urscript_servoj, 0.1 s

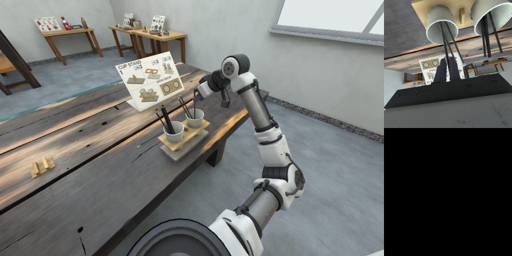R joints 70 74 -49 105 88 -92 -7, 762 -150 241, 53 39 -75, -58 81 1, 9. Torso joints 545. Base. Camera 251 -17 562, 71 -15 -68, -21 -98 0
servoj([1.2151, 1.2903, -0.8549, 1.8285, 1.5419, -1.6090, -0.1232])
rq_move(235)
set_torso([0.545])
set_base([0.000, 0.000, 0.0000])

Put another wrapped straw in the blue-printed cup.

servoj([1.1938, 1.2951, -0.8989, 1.8148, 1.5103, -1.6307, -0.1182])
rq_move(255)
set_base([0.000, 0.000, 0.0002])
